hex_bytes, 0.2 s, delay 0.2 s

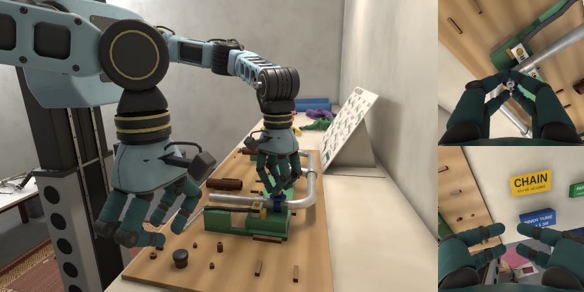R -88 201 299, -1 100 0, -55 0 -84, 15, tips 19 -15 109, 19 16 109, -19 15 109, -19 -15 109. L 116 253 561, -1 100 0, -60 0 80, 0, tips 19 5 131, 19 -9 131, -19 -7 130, -19 8 131. Base. Camera 364, -2 26 96, 100 6 0

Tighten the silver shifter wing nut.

800800800800800800DD28008008008008008008008008008008008007FF80080A7FF8027DDF8780185381180078881D80079381B80086B81B800800800
